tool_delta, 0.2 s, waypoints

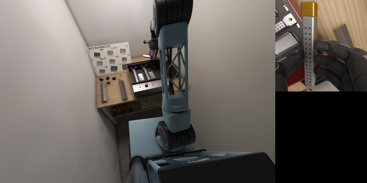R 161 607 842, 7 99 9, 30 -11 95, 17, tips 0 -46 177, 30 -5 165, 0 -5 164, -30 -5 163. Base. Camera 794, 0 84 54, 100 0 0

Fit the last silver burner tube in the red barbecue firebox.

R489481498501498456485t500525495i500489492m500488492r500489492 B500500500
